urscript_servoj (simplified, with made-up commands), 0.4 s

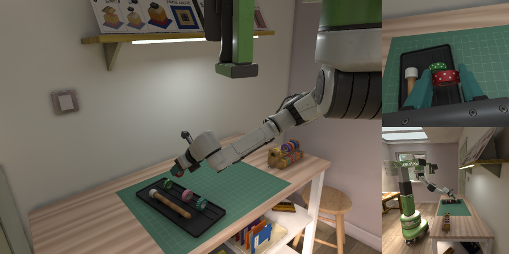R joints 28 72 -125 115 6 -59 -90, 807 277 109, 61 39 -70, 53 -85 0, 45. Torso joints 492. Base. Camera -29 368 582, 93 -17 -33, -19 -98 -5
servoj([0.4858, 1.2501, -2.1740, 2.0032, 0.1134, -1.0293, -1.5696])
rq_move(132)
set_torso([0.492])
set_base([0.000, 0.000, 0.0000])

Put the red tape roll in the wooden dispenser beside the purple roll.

servoj([0.5990, 1.2426, -2.1625, 2.0720, 0.1208, -1.2125, -1.4705])
rq_move(146)
